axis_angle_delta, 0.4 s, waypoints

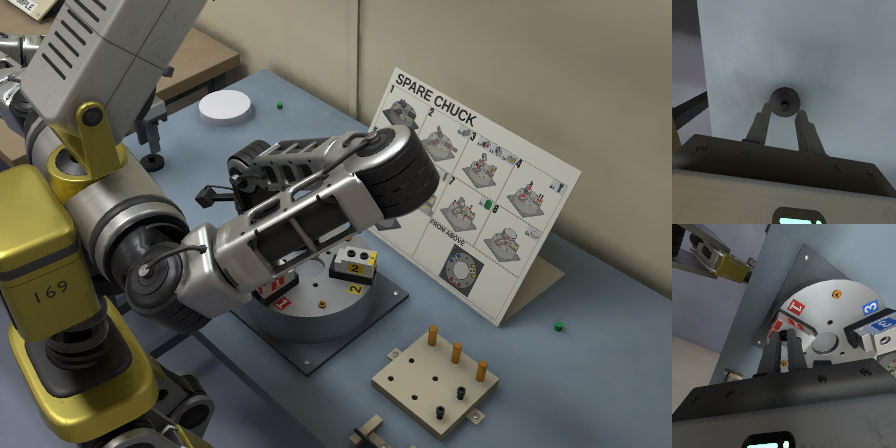R 246 -78 144, 1 1 -100, 60 80 1, 10. L 272 455 58, 0 0 -100, 16 -99 0, 34. Base. Camera -145 -853 1032, 41 61 -68, 82 -57 -1

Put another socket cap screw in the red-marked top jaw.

right position: -0.1 0.0 0.1; rotation: 0.00 0.00 1.00 31.4; gripper: 2.2
left position: 0.0 0.0 0.0
base: 0.0 0.0 0.0
